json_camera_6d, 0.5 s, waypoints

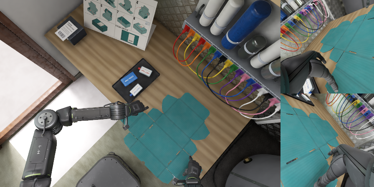R 243 369 949, -3 27 96, 43 -87 26, 59, tips 13 -11 103, 13 85 105, 5 37 62, -9 34 56, -18 32 51. L -4 99 1013, 4 25 97, -91 40 -6, 42, tips 12 1 102, 13 -71 95, 5 -37 63, -8 -34 55, -18 -33 50. Base. Camera 1059, 0 -22 -98
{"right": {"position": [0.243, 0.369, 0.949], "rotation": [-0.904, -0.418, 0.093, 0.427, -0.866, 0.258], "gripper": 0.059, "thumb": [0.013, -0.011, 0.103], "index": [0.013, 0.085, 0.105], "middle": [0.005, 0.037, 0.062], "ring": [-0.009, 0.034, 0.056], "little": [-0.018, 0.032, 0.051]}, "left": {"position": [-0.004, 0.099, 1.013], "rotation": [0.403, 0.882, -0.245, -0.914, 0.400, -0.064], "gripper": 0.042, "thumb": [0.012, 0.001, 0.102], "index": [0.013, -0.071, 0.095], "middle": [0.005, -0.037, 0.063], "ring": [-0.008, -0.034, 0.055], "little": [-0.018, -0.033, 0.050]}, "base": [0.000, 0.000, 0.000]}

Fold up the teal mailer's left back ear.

{"right": {"position": [0.145, 0.316, 0.957], "rotation": [-0.970, -0.237, 0.054, 0.243, -0.944, 0.225], "gripper": 0.060, "thumb": [0.013, -0.010, 0.103], "index": [0.013, 0.089, 0.104], "middle": [0.005, 0.037, 0.063], "ring": [-0.009, 0.034, 0.056], "little": [-0.018, 0.033, 0.051]}, "left": {"position": [0.030, 0.090, 1.007], "rotation": [0.079, 0.950, -0.303, -0.947, 0.166, 0.274], "gripper": 0.032, "thumb": [0.013, -0.007, 0.092], "index": [0.013, -0.068, 0.091], "middle": [0.005, -0.037, 0.062], "ring": [-0.009, -0.033, 0.056], "little": [-0.017, -0.033, 0.050]}, "base": [0.000, 0.000, 0.000]}
